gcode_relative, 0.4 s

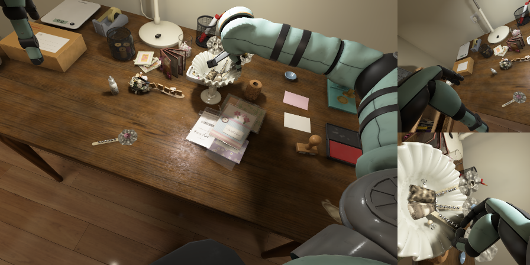R 567 -416 141, -13 -42 -90, 95 -30 0, 1, tips 16 28 91, 16 46 92, 5 37 57. L 475 22 381, 0 0 -100, -100 0 0, 81, tips 13 10 103, 18 -89 104, 3 -90 105. Camera 160 -39 550, 47 -32 -83, -45 -89 9

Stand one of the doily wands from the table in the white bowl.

T1 G91 G1 X2.2 Y5.7 Z-11.4 A2.7 B-1.2 C0.2 S0.3
T2 G91 G1 X0.0 Y-0.1 Z0.0
